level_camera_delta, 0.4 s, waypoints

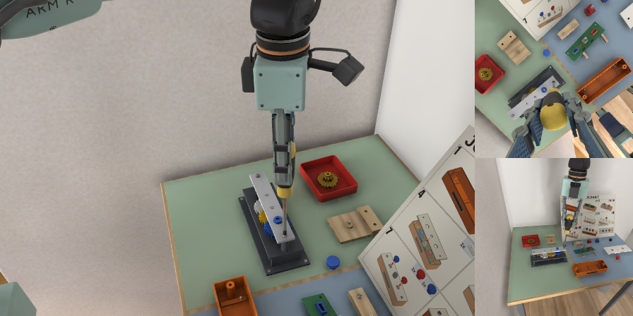R 39 408 470, 1 100 1, -18 1 -98, 31. Base. Camera 652, -5 64 77, 100 7 0

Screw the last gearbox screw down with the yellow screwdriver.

R500504502500601501495 B500500500
